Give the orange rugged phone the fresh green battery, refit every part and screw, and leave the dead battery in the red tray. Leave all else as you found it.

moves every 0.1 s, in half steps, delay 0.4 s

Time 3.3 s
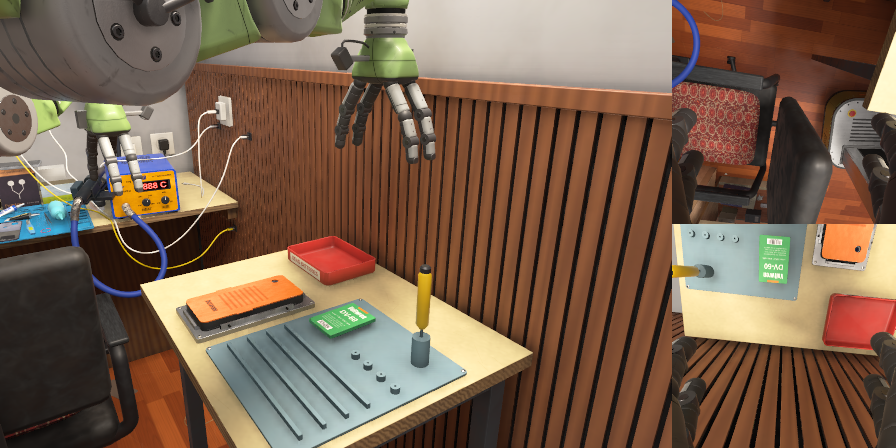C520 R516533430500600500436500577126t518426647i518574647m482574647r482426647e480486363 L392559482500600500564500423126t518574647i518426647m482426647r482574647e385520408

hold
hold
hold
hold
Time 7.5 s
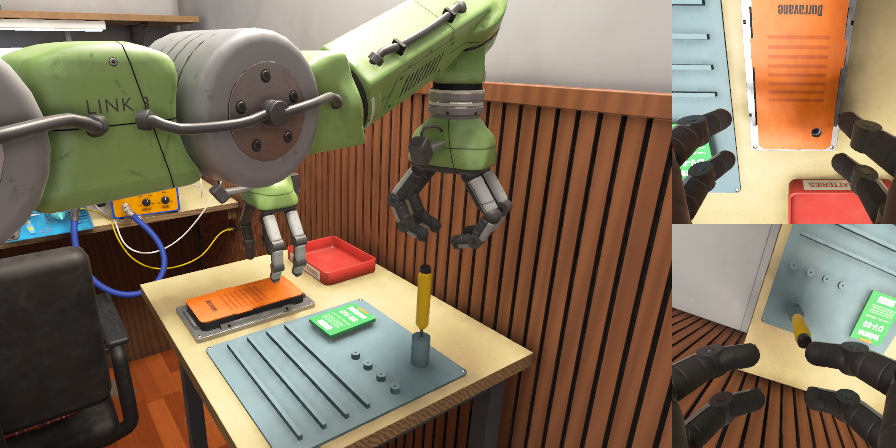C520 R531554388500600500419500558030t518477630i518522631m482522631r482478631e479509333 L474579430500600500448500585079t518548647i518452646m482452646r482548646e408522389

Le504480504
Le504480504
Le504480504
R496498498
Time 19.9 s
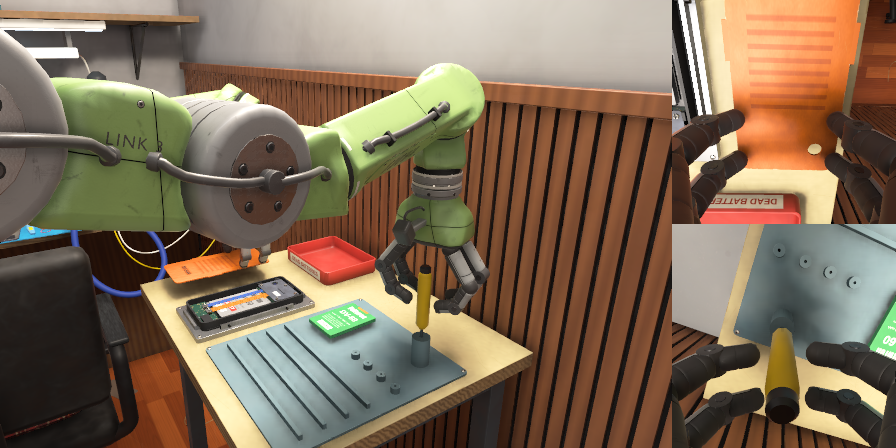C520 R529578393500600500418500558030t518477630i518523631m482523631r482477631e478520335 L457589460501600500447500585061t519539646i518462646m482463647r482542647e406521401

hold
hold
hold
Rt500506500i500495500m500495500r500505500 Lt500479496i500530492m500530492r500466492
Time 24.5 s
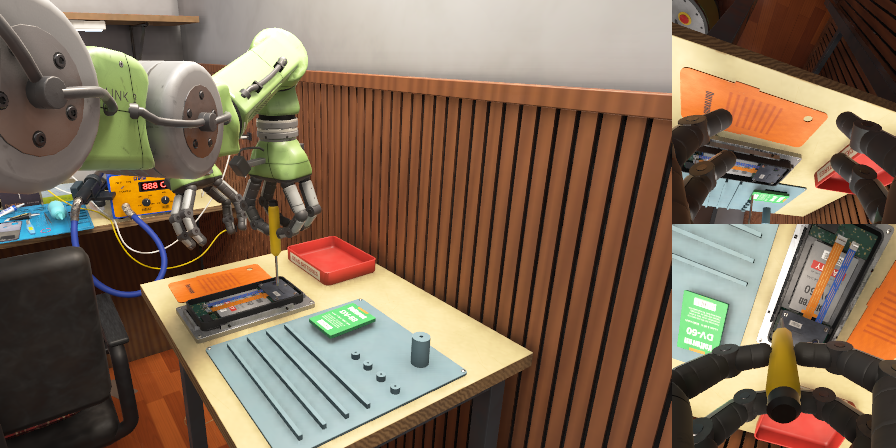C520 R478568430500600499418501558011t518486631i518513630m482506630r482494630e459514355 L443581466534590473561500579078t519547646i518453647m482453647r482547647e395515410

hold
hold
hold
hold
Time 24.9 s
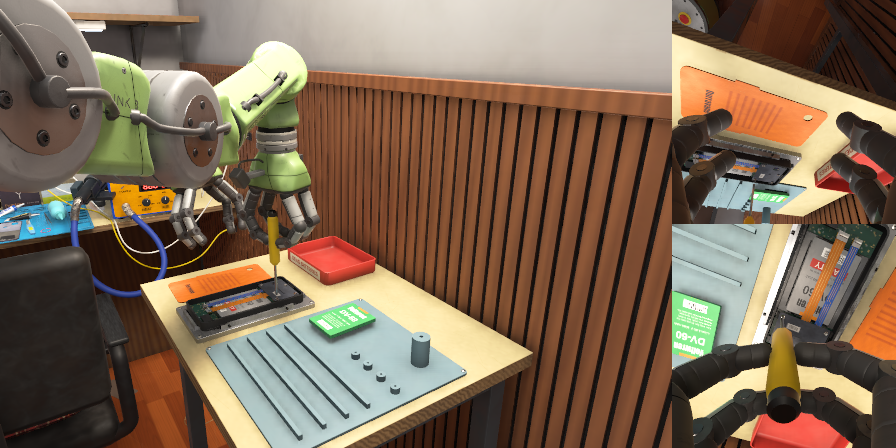C520 R477572430500600500418500558011t518486631i518513630m482506630r482494630e459516355 L443581466534590474561500579078t519547646i518453647m482453647r482547647e395515410

hold
hold
R500498496 L500498496
hold
hold
R500498496
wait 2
Lt500504501i500496501m500496501r500504501
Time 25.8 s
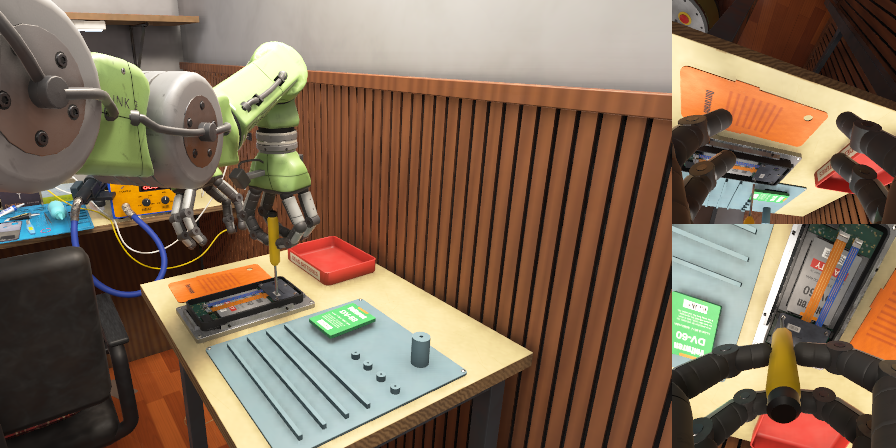C520 R478572430500600500418500558011t518486631i518513630m482506630r482494630e459516354 L443581466534590474561500579078t519547646i518453647m482453647r482547647e395515410

Lt500513503i500487502m500487502r500513502
Lt500518502i500479501m500479501r500521501
Lt500521499i500478499m500479499r500522499
Lt500515498m500486498
Lt500509498
Lt500503499
Rm500490493r500510493
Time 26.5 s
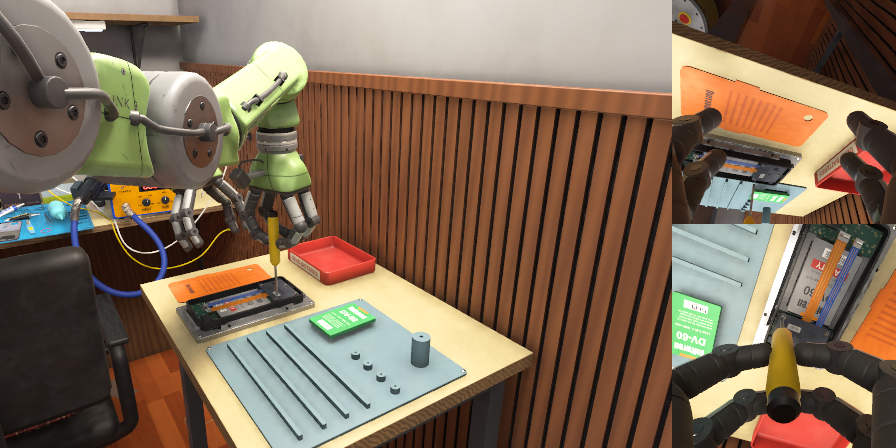C520 R478572430500600500418500558011t518486631i518513630m482506630r482494630e459516354 L443581466534590474561500579102t519559649i518440648m482440649r482560649e395515410

R500498496500502500500m500491493r500509493
R500502498500510500500t500508496i500486492m500489493r500511493
R500506498500516500500
R500506498500512500500
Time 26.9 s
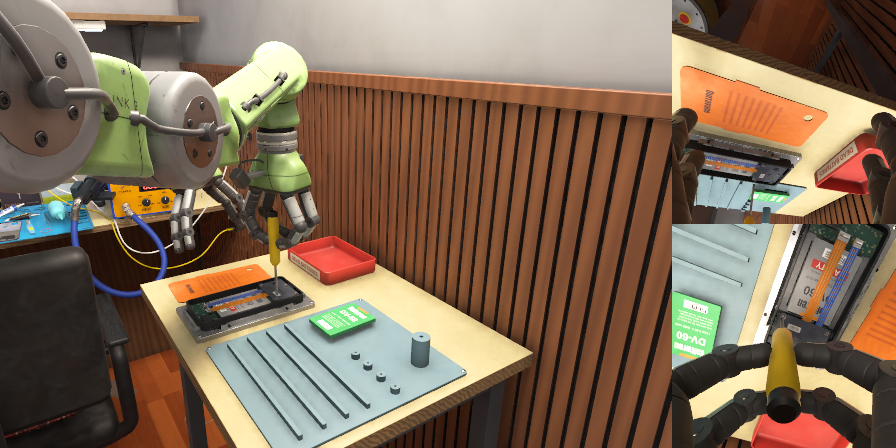C520 R478572430500600500418500558011t518486631i518513630m482506630r482494630e459516354 L443581466534590474561500579126t519574647i518426647m482427647r482574647e395515410

R500504498
R500504498
hold
R500502496
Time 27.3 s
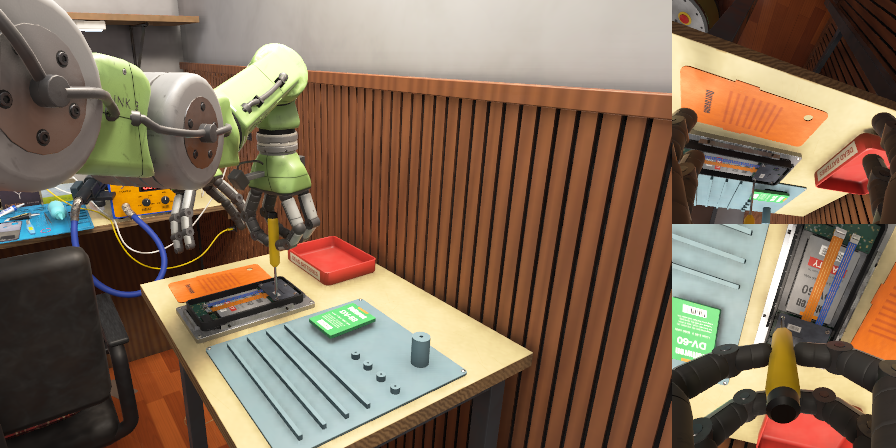C520 R478573430500600500422500563011t518486631i518513630m482506629r482494629e459516355 L443581466534590474561500579126t519574646i518426647m482427647r482574647e395515410

hold
hold
R500496496
R500492496
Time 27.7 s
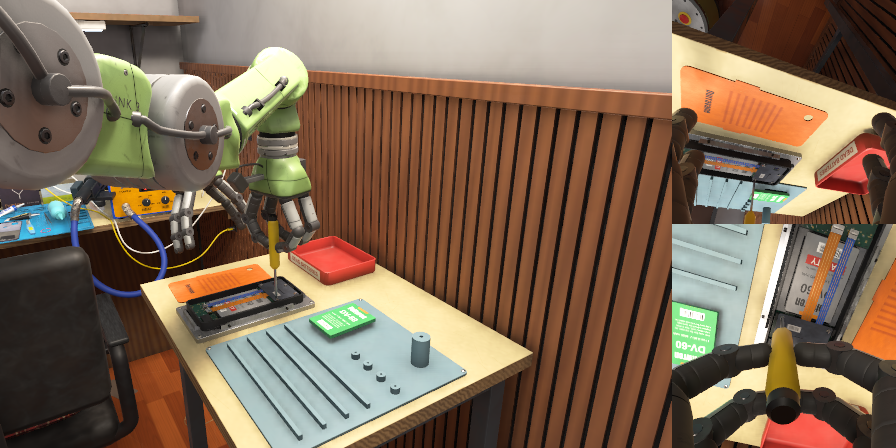C520 R478574430500600500423500564011t518486631i518513630m482506629r482494629e459516355 L443581466534590474561500579126t519574646i518426647m482427647r482574647e395515410

R500490498
R500490498 L500498496
hold
hold
hold
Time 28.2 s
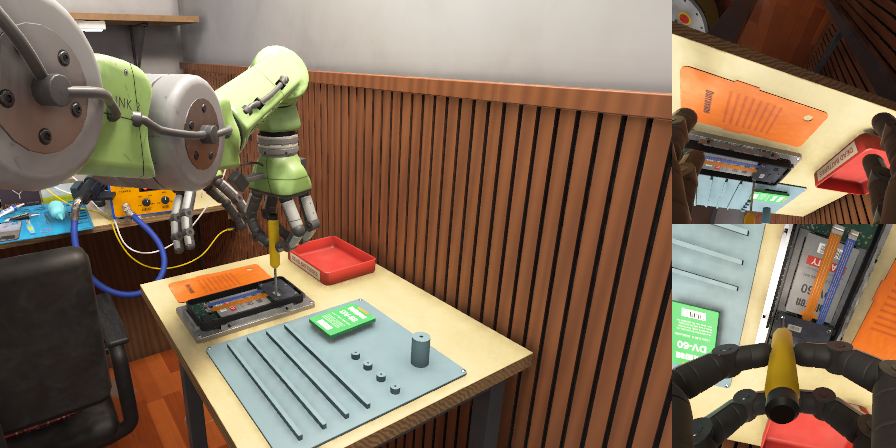C520 R478573430500600500423500564011t518486631i518513630m482506629r482494629e459516355 L443581466534590474561500579126t519574646i518426647m482427647r482574647e395515410

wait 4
R500500496
R500504496
R500506496
R500504498
R500504498
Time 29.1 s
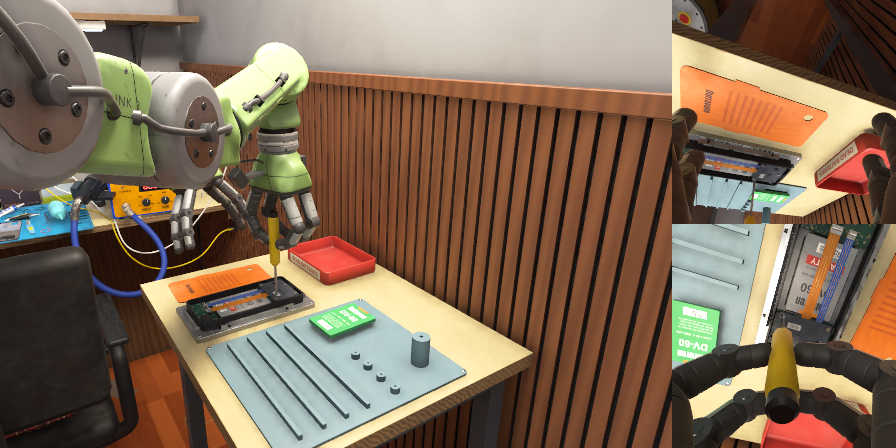C520 R478572430500600500423500564011t518486631i518513630m482506629r482494629e459516355 L443581466534590474561500579126t519574646i518426647m482427647r482574647e395515410

hold
R498502496
hold
hold
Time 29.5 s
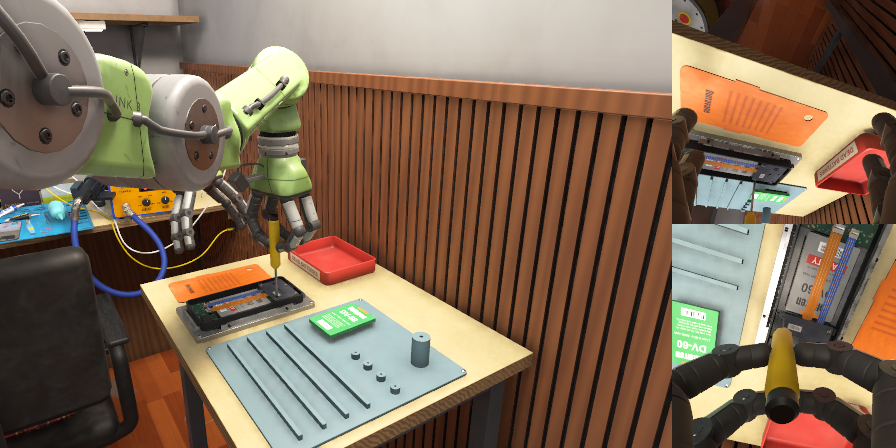C520 R478574430500600500423500564011t518486631i518513630m482506629r482494629e459516355 L443581466534590474561500579126t519574646i518426647m482427647r482574647e395515410

L500498498
R500500498502496500500 Lt500497500i500503500m500502500r500497500
R496500498502476500500 Lt500491500i500508500m500508500r500491500
R492500498500452500500 Lt500488500i500511500m500511500r500489500
R486500498500424500500 Lt500489500i500511499m500511499r500490499
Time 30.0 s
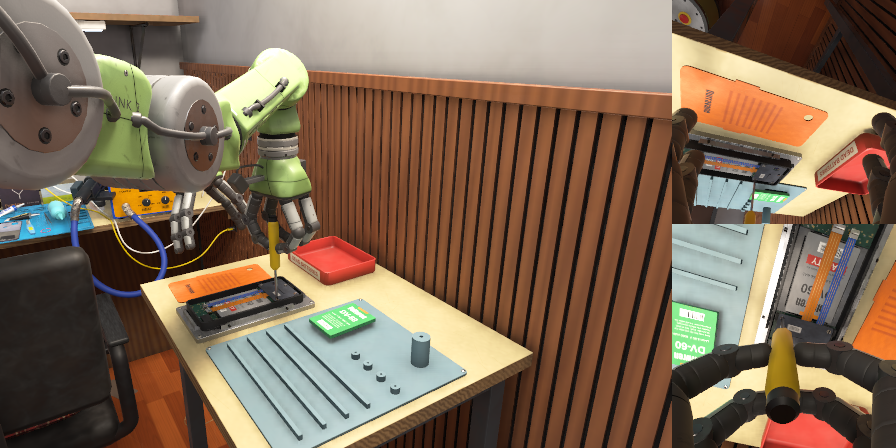C520 R478574430500600500423500564011t518486631i518513630m482506629r482494629e459517355 L443581466534590474561500579126t519574646i518426647m482427647r482574647e395515410

R484500500500404500500e494482504 Lt500492500i500511499m500510499r500490499e502502502
R484500498500394500500 Lt500494500i500511500m500511500r500489500
R484500496500394500500 Lt500495500i500512500m500512500r500488500
R484500492500394500500 Lt500495500i500513499m500512500r500488500
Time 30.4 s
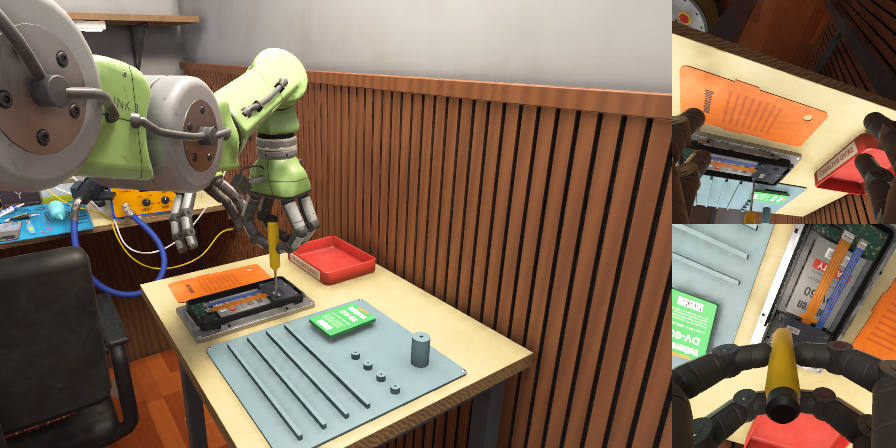C520 R477574430500600500413500550011t518486631i518513630m482506629r482494629e459516355 L443581466534590474561500579115t519566647i518434647m482434647r482566647e396515410

R484500490500392500500 Lt500493500i500512495m500512496r500488496
R486500488500392500500 Lt500492500i500509494m500511492r500489492
R490500486500394500500 Lt500491500i500506494m500506494r500494495
R492500482500394502500 Lt500491496m500502496r500497496
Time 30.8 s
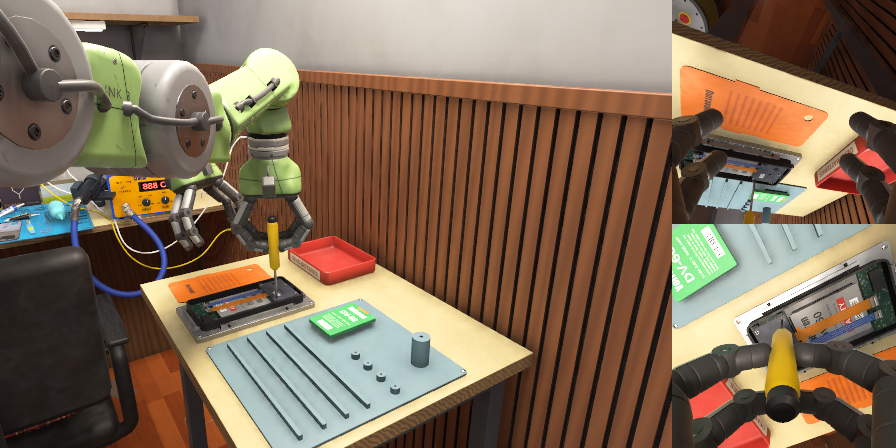C520 R473574430500600500405500469011t518486631i518513630m482506629r482494629e457513354 L443581466534590474561500579089t519555647i518450647m482450647r482551647e395515410

R495500480500392502500 Lt500491492
R499500480500392500500 Lt500499500i500504498m500505498r500495497
R500500482500394500500 Lt500500499i500500499m500500499r500500499
R504500482500394500500 Lt500498499i500501500m500502500r500499500
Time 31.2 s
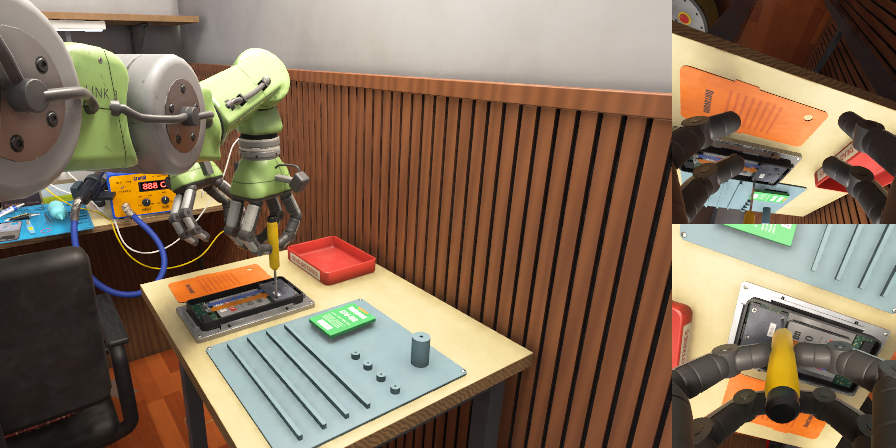C520 R471574428500600500446500416011t518486631i518513630m482506629r482494629e456512352 L443581466534590474561500579070t519547647i518461641m482462640r482538641e395515410

R508500482500392500500 Lt500491497i500507499m500507499r500493499
R510500484500392500500 Lt500498497i500499500m500499500r500501500
R512500486500394502500 Lt500501497i500497500m500497500r500503500
R514500490500394502500
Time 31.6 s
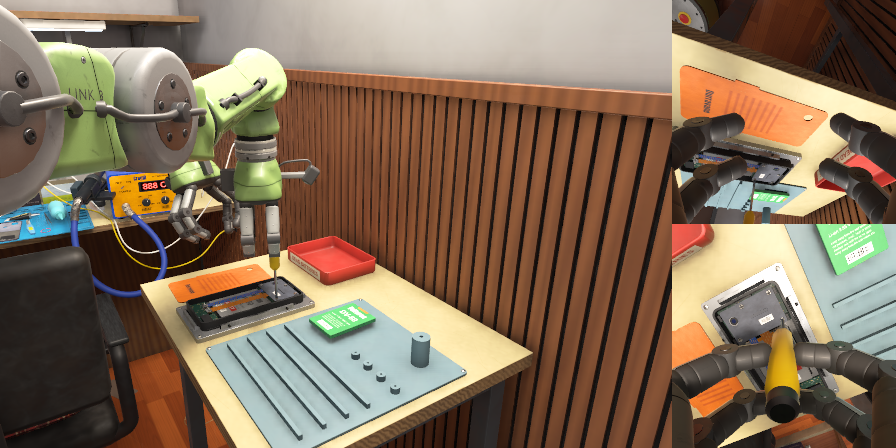C520 R470574425500600499522499402011t518486631i518513630m482506629r482494629e455511349 L443581466534590474561500579061t519542644i518464638m482464638r482535638e396515410

R516500492500396500500e506498500 Lt500501499
R512500494500412500500e506504502
R510500496500436500500e506500504
R504496498500474500500e504496504
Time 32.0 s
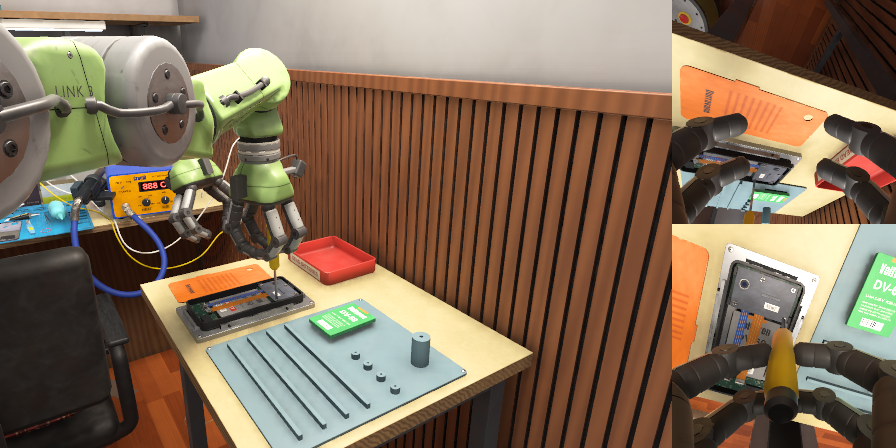C520 R472574422500600500585500447011t518486631i518513630m482506629r482494629e456509346 L443581466534590474561500579056t519537640i518465638m482465638r482535638e396515410

R498494498500504500500
R498492498500512500500
R498492496500510500500
R494494496500528500500
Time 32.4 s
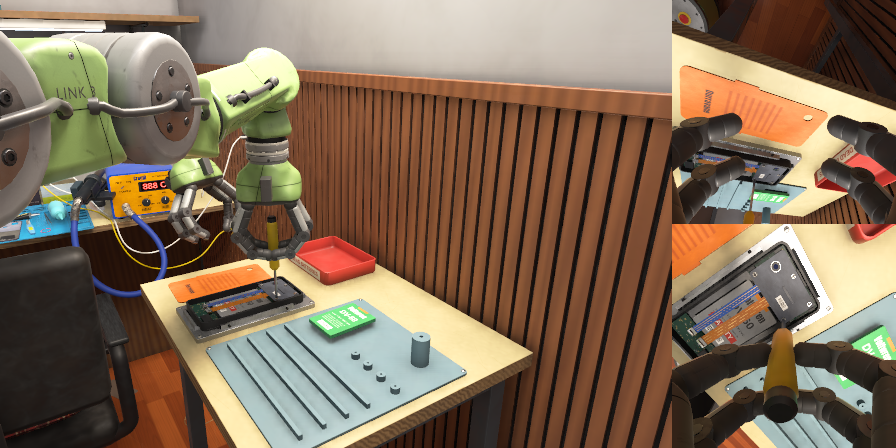C520 R475574421500600500600500508011t518486631i518513630m482506629r482494629e457509346 L443581466534590474561500579059t519538639i518462638m482462638r482538638e395516410

R490496498500552500500
R486496502500582500500
R484498504500604500500
R484498508500614500500
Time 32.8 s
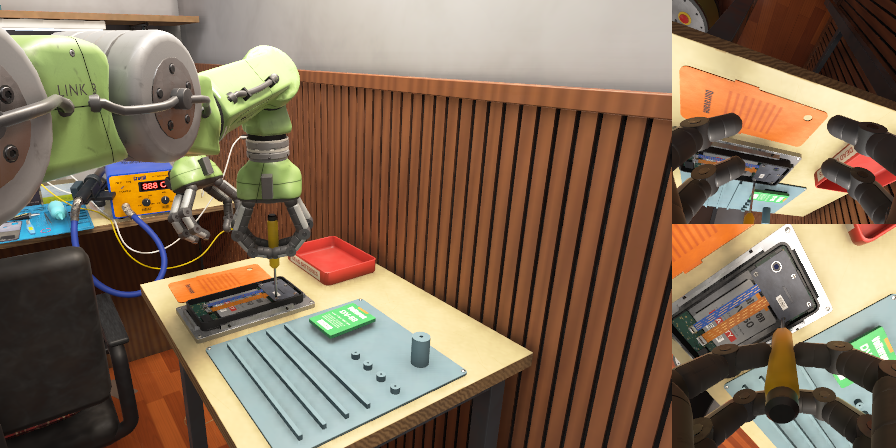C520 R475573421500600500600500504011t518486631i518513630m482506629r482494629e457508346 L443581466534590474561500579059t519538639i518462638m482462638r482538638e395516410

R486498510502614500500
R490496512502614498500
R492498514500616500500
R496498516500616500500
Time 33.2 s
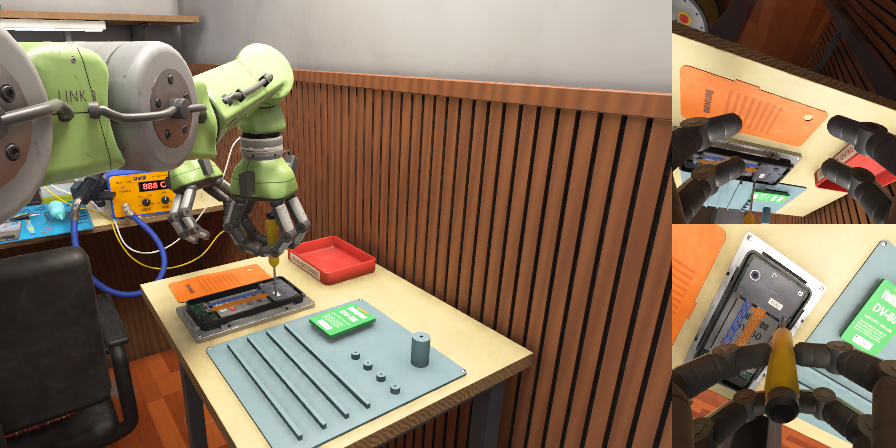C520 R472573422500600499587500451011t518486631i518513630m482506629r482494629e456511347 L443581466534590474561500579059t519538639i518462638m482462638r482538638e395516410

R500498516500616500500
R506498516500614500500
R508498514500614500500
R512498510502616500500
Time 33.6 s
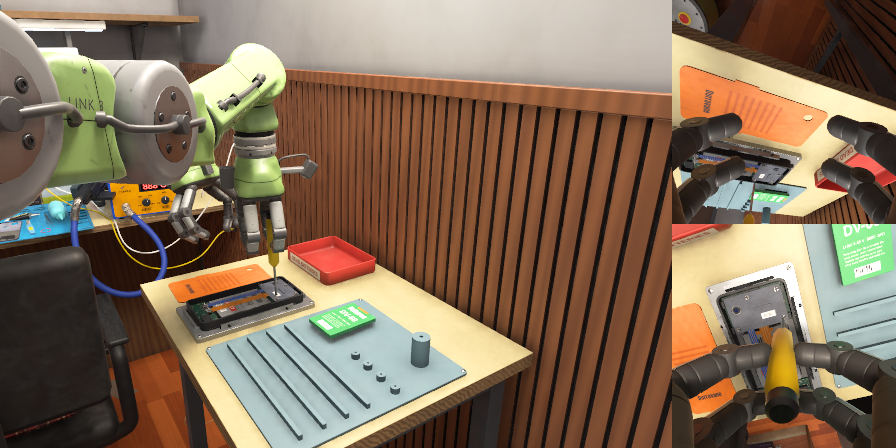C520 R470573425500600500521500402011t518486631i518513630m482506629r482494629e455514349 L443581466534590474561500579059t519538639i518462638m482462638r482538638e395516410

R516496508502616500500
R518496504500616500500
R518496502500616500500
R518498498500616500500
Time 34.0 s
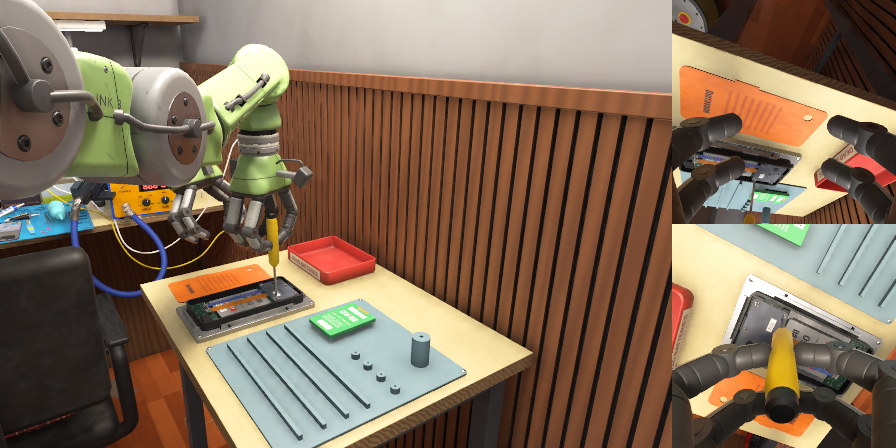C520 R471573429499600499440499420011t518486631i518513630m482506629r482494629e456515353 L443581466534590474561500579059t519538639i518462638m482462638r482538638e395516410

R520498495500616500500
R518498488500614500500
R516498484500614500500
R512498482500616500500e504506492 Le502502504
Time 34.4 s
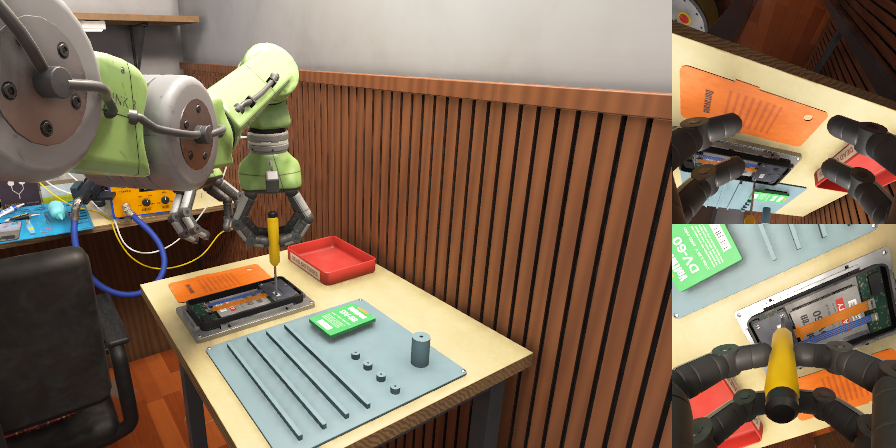C520 R474572431499600500400499492011t518486631i518513630m482506629r482494629e458517355 L443581466534590474561500579059t519538639i518462638m482462638r482538638e395516410

R511498480500612500500e504506492
R506498482500594500500e502508492
R502498484500570500500e500510496 Le502496502
R500496490500540500500e500504500
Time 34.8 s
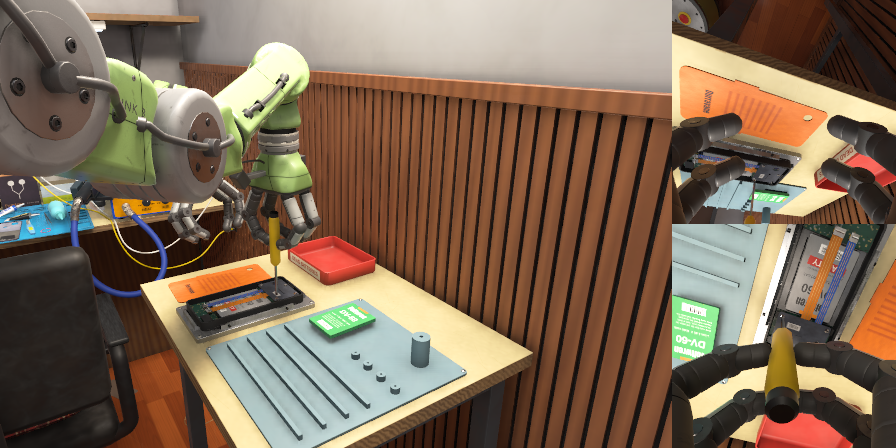C520 R479572429500600500436499577011t518486631i518513630m482506629r482494629e460520354 L443581466534590474561500579059t519538639i518462638m482462638r482538638e395516410

Re500500504
hold
R500498498
R500498498500500500500
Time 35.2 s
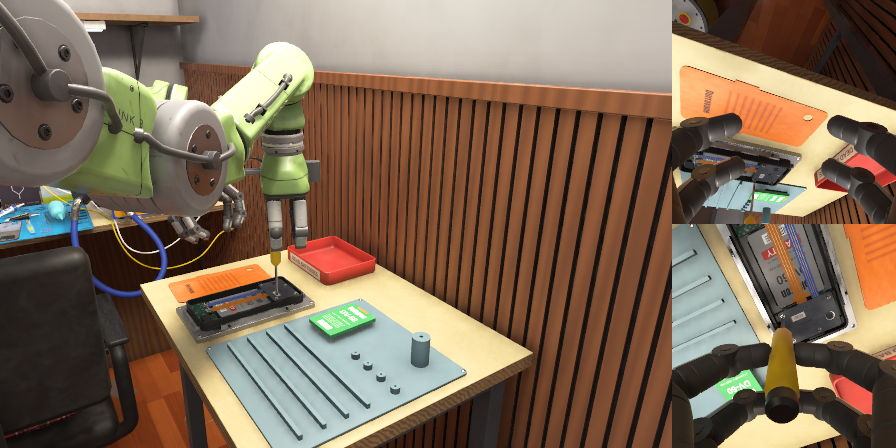C520 R480572427500600500489500599011t518486631i518513630m482506629r482494629e460522352 L443581466534590474561500579059t519538639i518462638m482462638r482538638e395516410

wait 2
R498502496
R498504496
R498506498
R500504498
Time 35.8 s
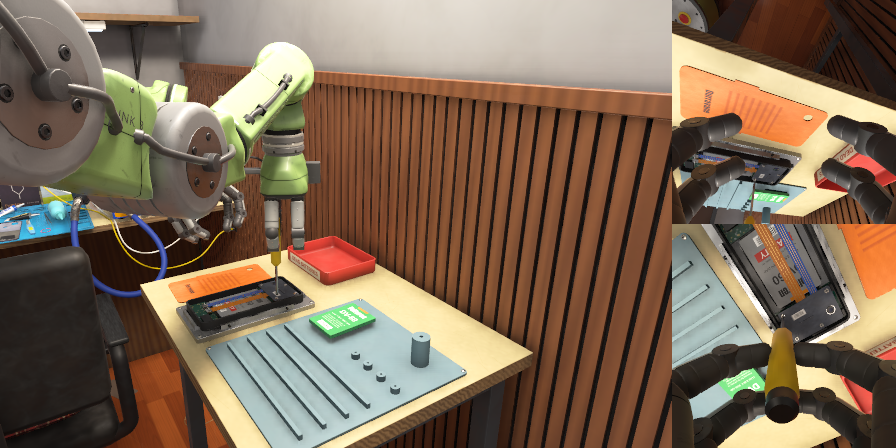C520 R480572426500600500495500600011t518486631i518513630m482506629r482494629e460522352 L443581466534590474561500579059t519538639i518462638m482462638r482538638e395516410

R500504496
R500504496
hold
hold
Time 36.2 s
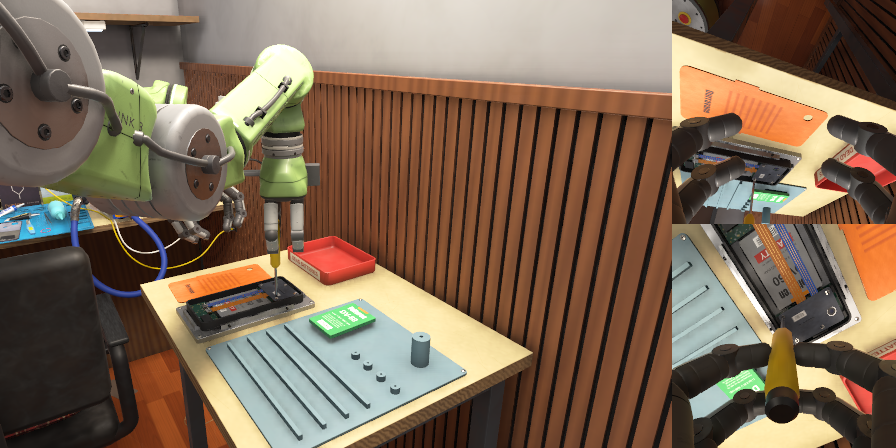C520 R480573426500600500495500600011t518486631i518513630m482506629r482494629e460522352 L443581466534590474561500579059t519538639i518462638m482462638r482538638e395516410

R498500502500474500500
R494500506500444500500
R492500510500414500500
R490500512500394500500
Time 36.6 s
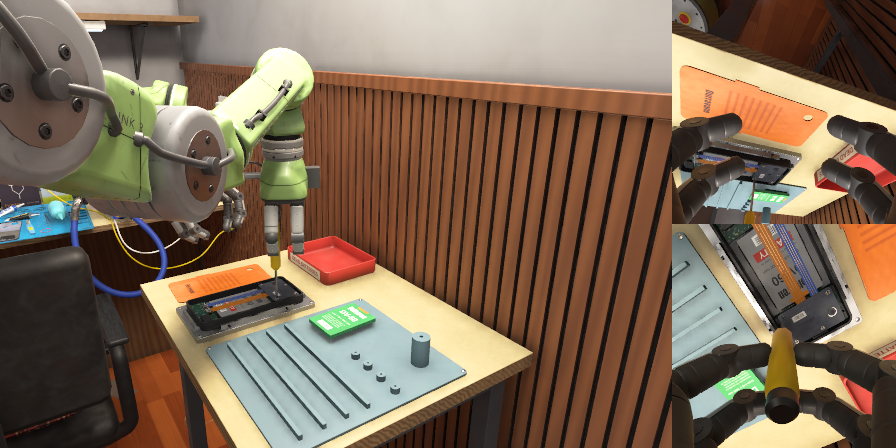C520 R480574426500600500495500600011t518486631i518513630m482506629r482494629e460522352 L443581466534590474561500579059t519538639i518462638m482462638r482538638e395515410

R486500510502384500500
R484500508502382500500
R484500504500382500500
R482500500500382500500
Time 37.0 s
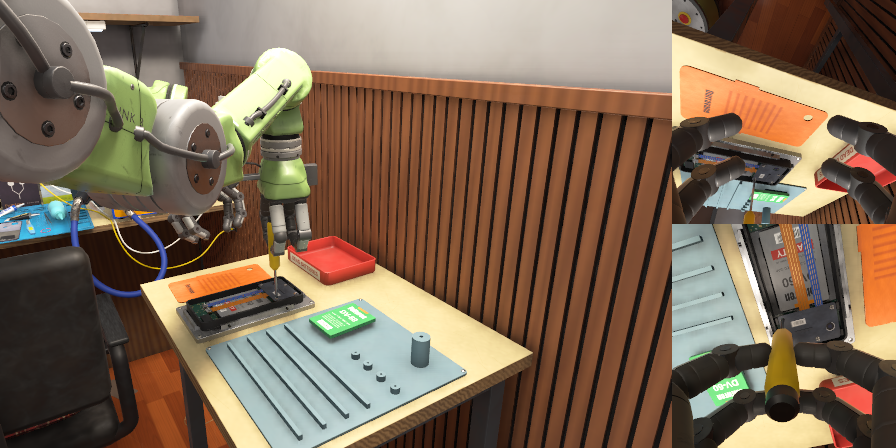C520 R479574428500600500459500591011t518486631i518513630m482506629r482494629e460521353 L443581466534590474561500579059t519538639i518462638m482462638r482538638e395516410

R480500495500382500500
R482500494502382500500
R484500490502382500500
R486500486500384500500
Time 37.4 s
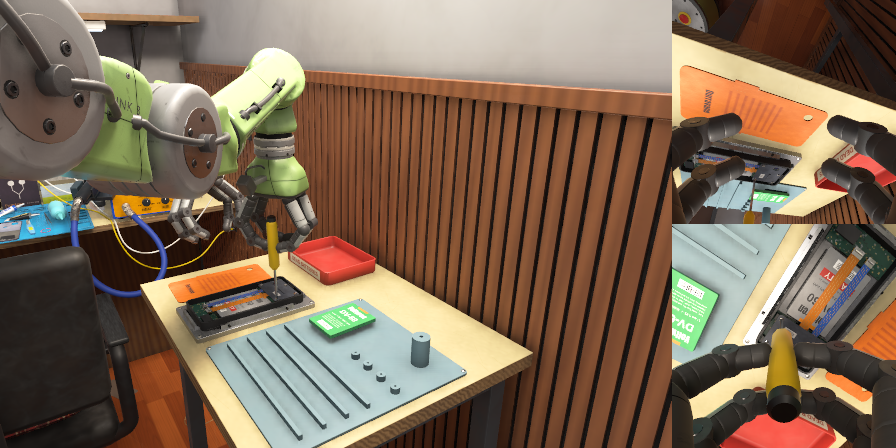C520 R476574430500600500404500529011t518486631i518513630m482506629r482494629e459518355 L443581466534590474561500579059t519538639i518462638m482462638r482538638e395516410

R488500482500384500500
R491500480500382500500
R495500478500382500500
R499500478500382500500
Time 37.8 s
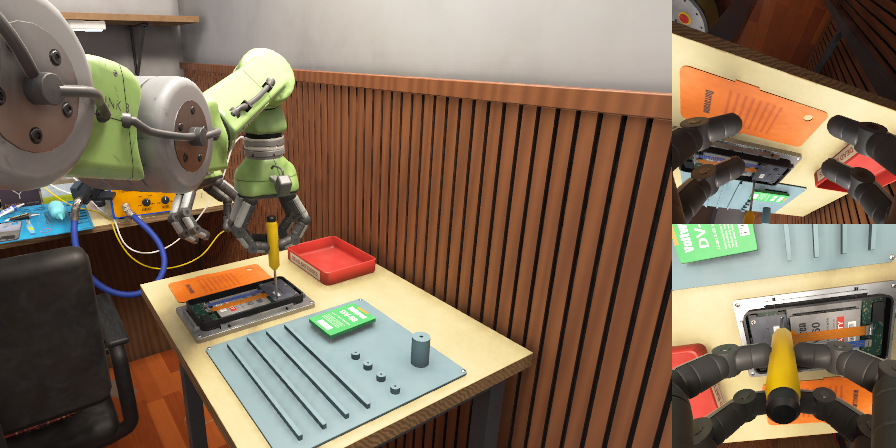C520 R472574430500600500416500446011t518486631i518513630m482506629r482494629e457517354 L443581466534590474561500579059t519538639i518462638m482462638r482538638e395516410

R505500480500382500500
R509500480500382500500
R510500482500382500500
R512500484500384500500
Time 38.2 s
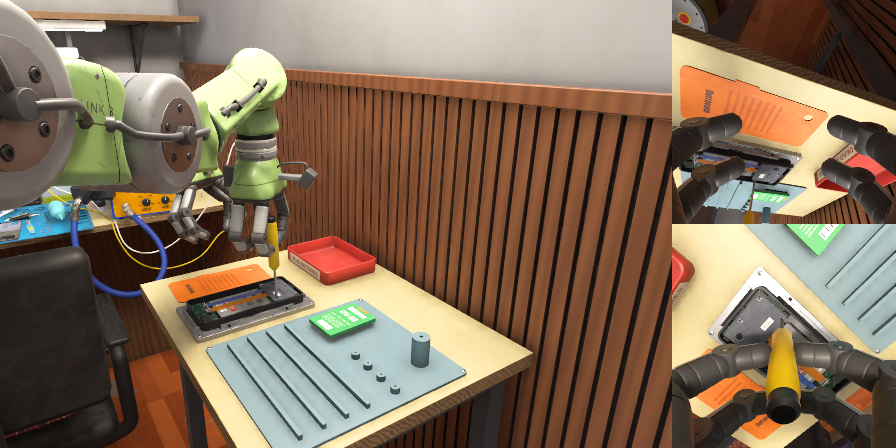C520 R470574426500600500486500401011t518486631i518513630m482506629r482494629e455516350 L443581466534590474561500579059t519538639i518462638m482462638r482538638e395516410

R516500488500384500500
R518500490498386500500
R514500494498402500500
R510500498500428500500
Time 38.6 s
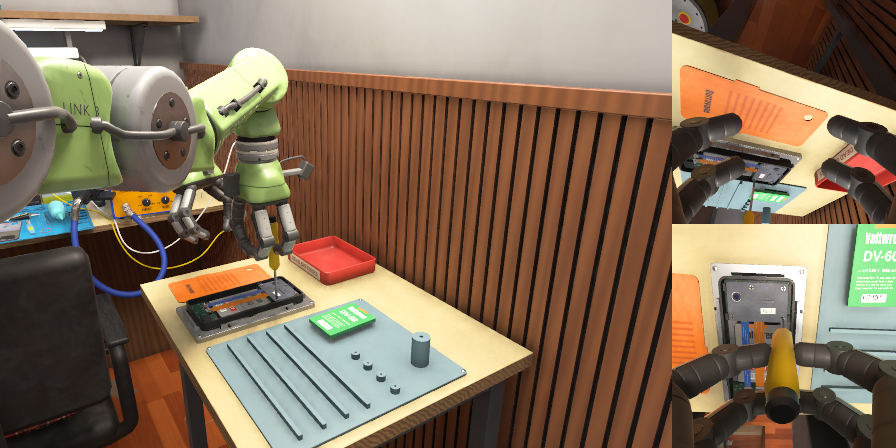C520 R471574423500600500567500426011t518486631i518513630m482506629r482494629e455514347 L443581466534590474561500579059t519538639i518462638m482462638r482538638e395516410

R504496498500470500500
R500494496500504500500
R498492498500512500500
R498492498500510500500
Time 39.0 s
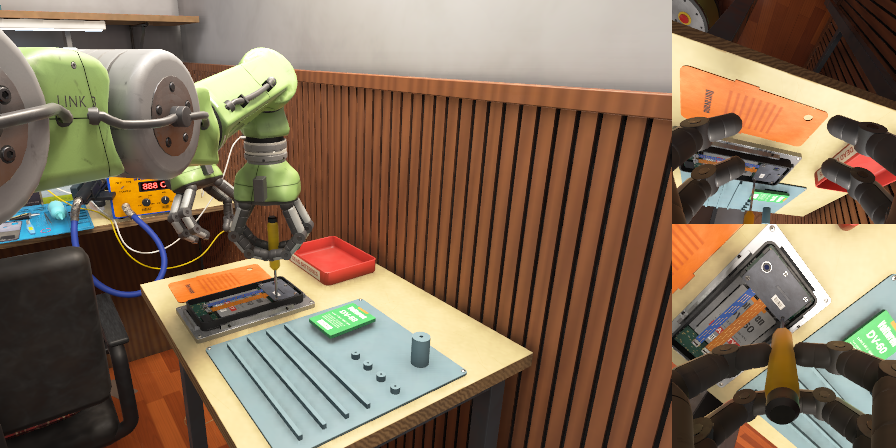C520 R475574421501600500600499496011t518486631i518513630m482506629r482494629e457511346 L443581466534590474561500579059t519538639i518462638m482462638r482538638e395515410

R494494498500528500500
R490496498500554500500
R486498500500582500500
R484498504502604500500
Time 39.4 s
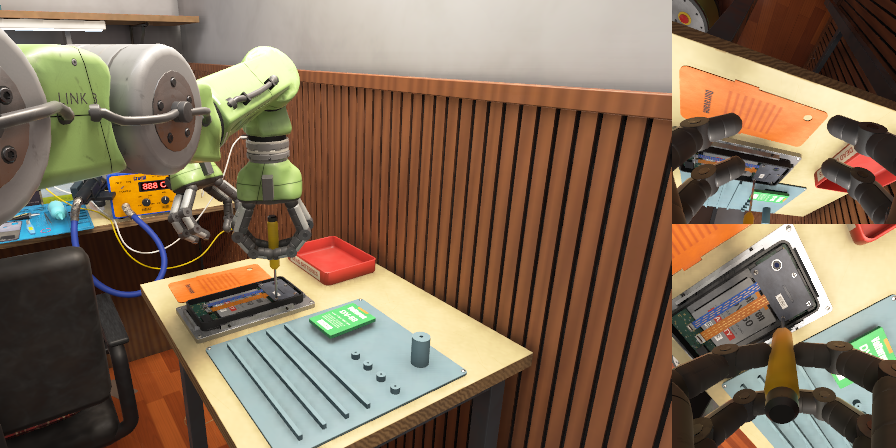C520 R475573421501600500600499506011t518486631i518513630m482506629r482494629e457511346 L443581466534590474561500579059t519538639i518462638m482462638r482538638e395516410

R482498506502614500500
R484496510500614500500
R490496514500614500500
R494498514500616500500
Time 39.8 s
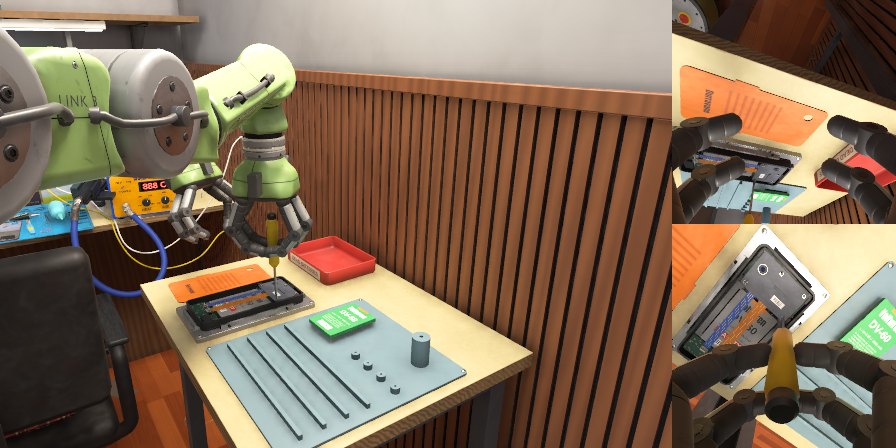C520 R473573422500600499592499460011t518486631i518513630m482506629r482494629e456513346 L443581466534590474561500579059t519538639i518462638m482462638r482538638e395516410

R496498516500616500500
R500498516500614500500
R504498516502614500500
R508498514502616500500
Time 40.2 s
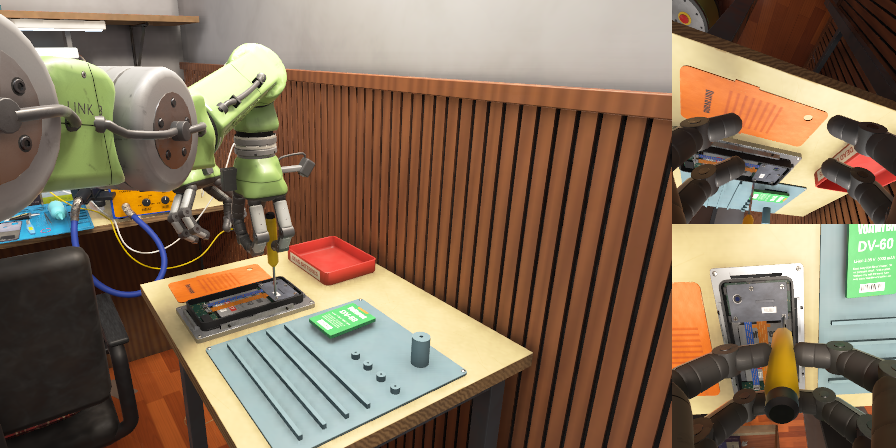C520 R470572424500600499541499409011t518486631i518513630m482506629r482494629e455515348 L443581466534590474561500579059t519538639i518462638m482462638r482538638e395516410

R512496512500616500500
R516498508500616500500
R518498506500616498500
R518498502500616500500
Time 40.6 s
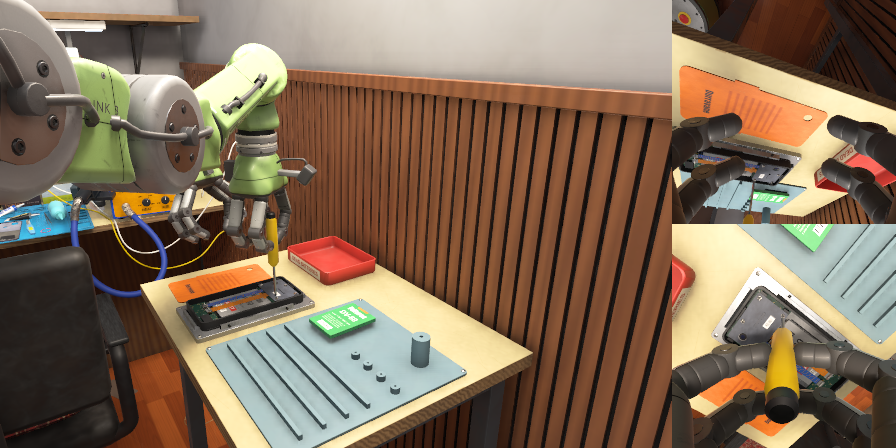C520 R470573428499600500459499409011t518486631i518513630m482506629r482494629e456517352 L443581466534590474561500579059t519538639i518462638m482462638r482538638e395516410

R520496499500616500500
R520498493500614500500
R518498488500614500500
R516498486500616500500
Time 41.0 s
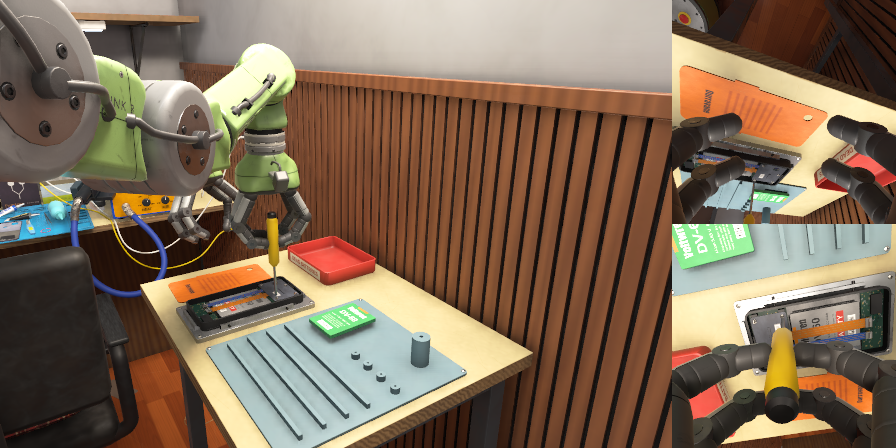C520 R473573431500600500404500471011t518486631i518513630m482506629r482494629e457518355 L443581466534590474561500579059t519538639i518462638m482462638r482538638e395516410

R514496482500616500500
R511498480500612500500
R506498482500594498500
R502498486500570500500
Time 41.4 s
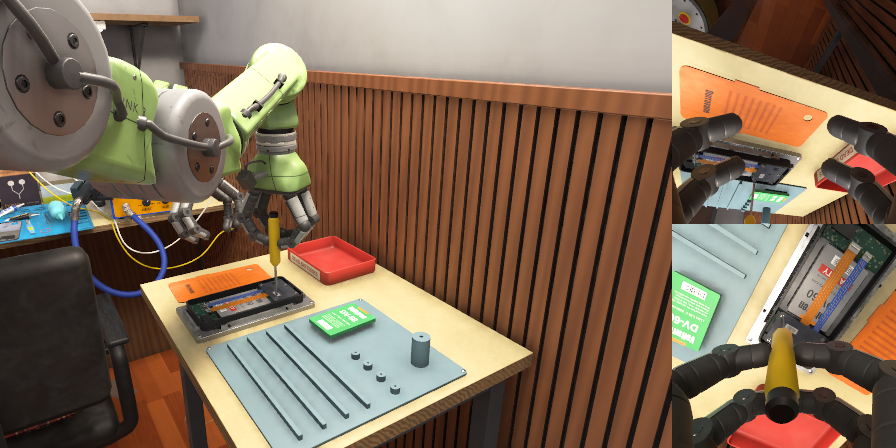C520 R478572430500600500421500561011t518486631i518513630m482506629r482494629e460520355 L443581466534590474561500579059t519538639i518462638m482462638r482538638e395516410

R500498490500540500500
hold
hold
hold
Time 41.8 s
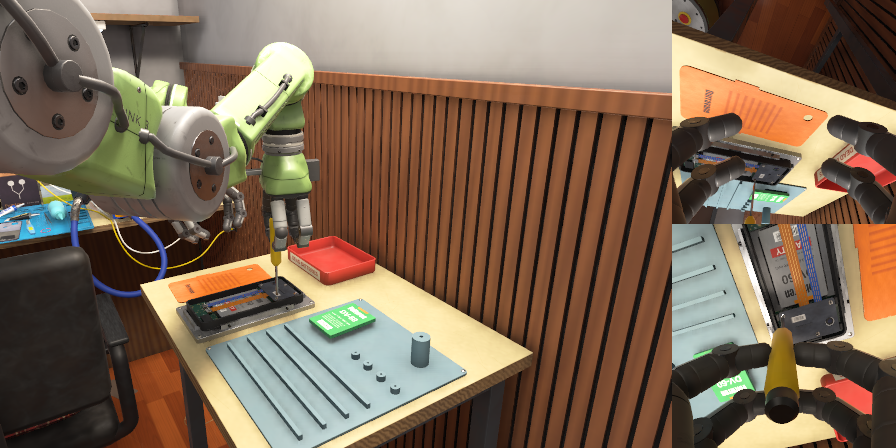C520 R480572427500600500477500597011t518486631i518513630m482506629r482494629e460523353 L443581466534590474561500579059t519538639i518462638m482462638r482538638e395516410

hold
hold
hold
R498502496
R498504496
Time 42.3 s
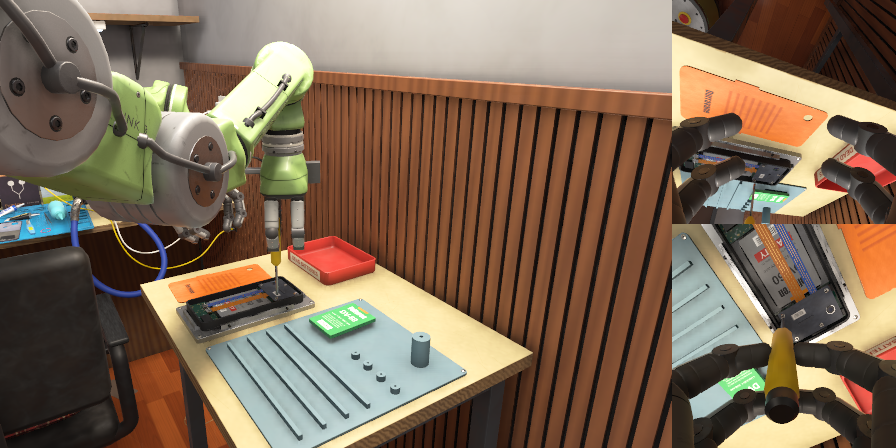C520 R480572426500600500495500600011t518486631i518513630m482506629r482494629e460524353 L443581466534590474561500579059t519538639i518462638m482462638r482538638e395516410

R498506498
R498504498
R500504496
R500504496
hold
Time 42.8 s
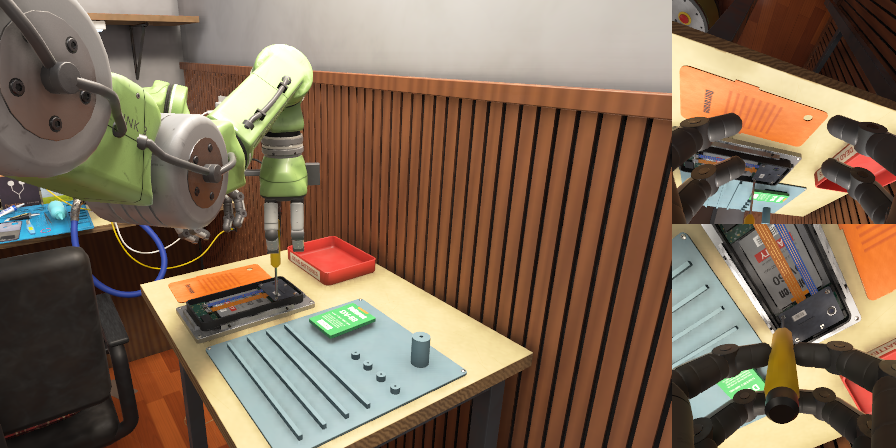C520 R480573426500600500495500600011t518486631i518513630m482506629r482494629e460524352 L443581466534590474561500579059t519538639i518462638m482462638r482538638e395516410

hold
R496500500500474500500
R494500506500444500500
R492500510500414500500
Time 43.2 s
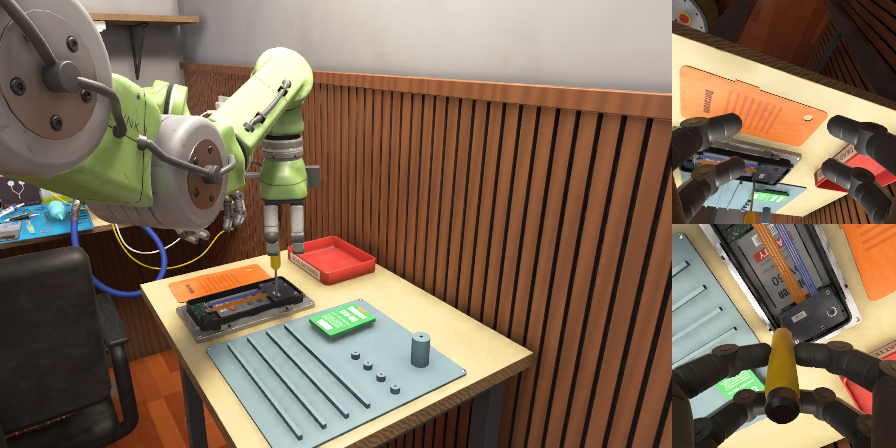C520 R480574426500600500495500600011t518486631i518513630m482506629r482494629e460524352 L443581466534590474561500579059t519538639i518462638m482462638r482538638e395516410

R490500512500394500500
R488500510500384500500
R484500508500384500500
R482500504502384500500
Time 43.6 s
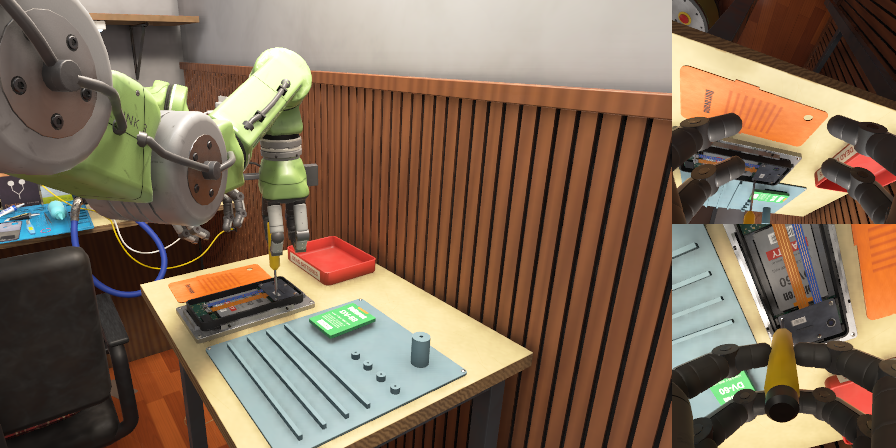C520 R479574428500600500459500591011t518486631i518513630m482506629r482494629e460523354 L443581466534590474561500579059t519538639i518462638m482462638r482538638e395516410

R482500500502382500500
R482500496500382500500
R480500493500382500500
R482500490500382500500
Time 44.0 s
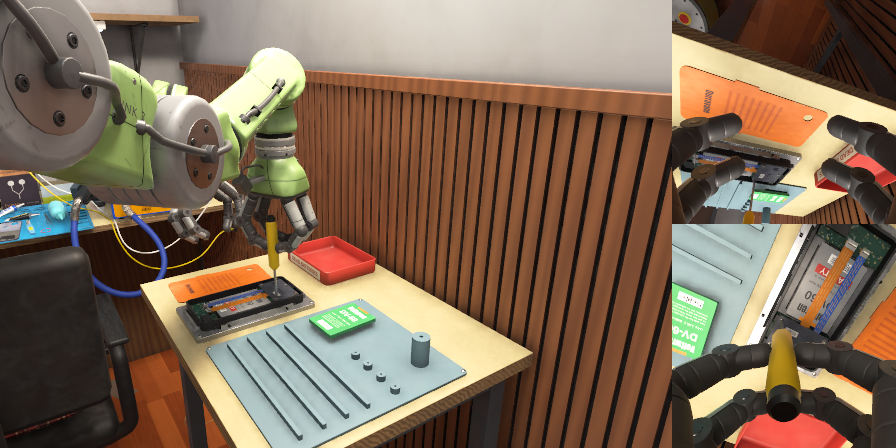C520 R476574430500600500408500540011t518486631i518513630m482506629r482494629e459521355 L443581466534590474561500579059t519538639i518462638m482462638r482538638e395516410

R484500486500382500500
R488500482500382500500
R491500480500382502500
R495500478500384502500
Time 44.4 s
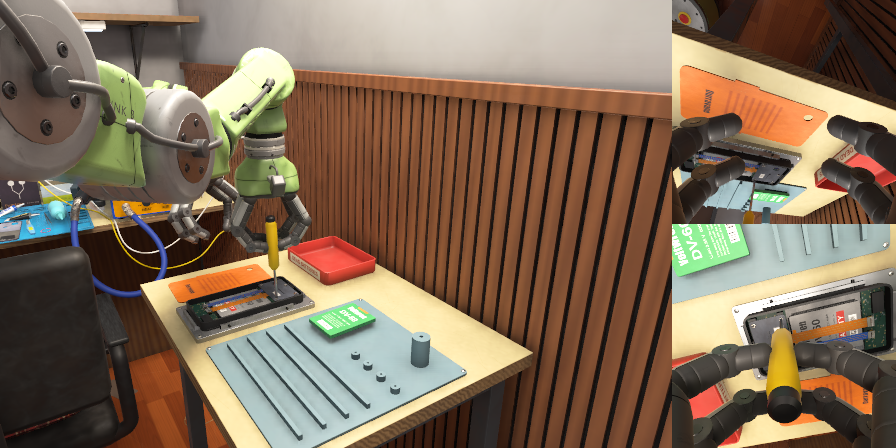C520 R472574430500600500410500455011t518486631i518513630m482506629r482494629e457519355 L443581466534590474561500579059t519538639i518462638m482462638r482538638e395516410

R499500478500384500500
R505500478500382500500
R509500480500382500500
R512500482500382500500
